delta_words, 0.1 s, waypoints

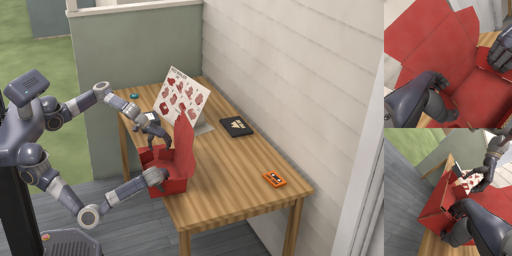R -136 1254 1515, 30 93 22, -21 -16 97, 46, tips 15 25 123, 19 88 125, 3 85 124, -13 86 121, -28 87 109. L -159 1177 1719, 6 100 -1, -100 6 2, 61, tips 15 -8 124, 21 -85 125, 4 -85 125, -13 -85 122, -28 -87 109. Base. Camera 2085, 0 52 85, 100 0 0

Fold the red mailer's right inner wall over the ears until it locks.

R right 0 close 2t500502500i500499500m500500501r500499500l500500500 L right 20 up 10 near 30 tipnear 1 cw 14 tipright 2 close 1t500500500i500500500m500500500r500500500l500501500 B500500500
